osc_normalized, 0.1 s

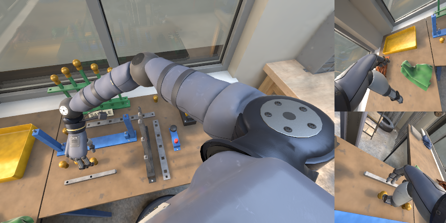R 471 37 95, 0 0 -100, -76 65 0, 39, tips 15 20 125, 24 74 126, 6 73 125, -10 40 66, -21 39 59. L 380 479 345, 0 0 -100, -100 0 0, 96, tips 15 12 123, 21 -106 124, 4 -106 125, -13 -107 122, -28 -104 102. Base. Head -42 54. Camera 104 -49 708, 43 -39 -81, -68 -74 0

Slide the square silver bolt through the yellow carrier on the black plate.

[-0.047, 0.080, -0.047, 0.001, 0.004, 0.073, 0.18, 0.000, 0.000, 0.000, 0.000, 0.000, 0.000, 0.000, 0.000, 0.000, 0.000, 0.000, 0.000, 0.000, 0.000, 0.000, 0.000, 0.000, 0.000, 0.000, 0.000, 0.000, -1.00, 0.000, 0.000, 0.000, 0.000, 0.000, 0.000, 0.000, 0.000, 0.000, 0.000, 0.000, 0.000, 0.000, 0.000, 0.000, 0.000, 0.000, 0.000, 0.000, 0.000]
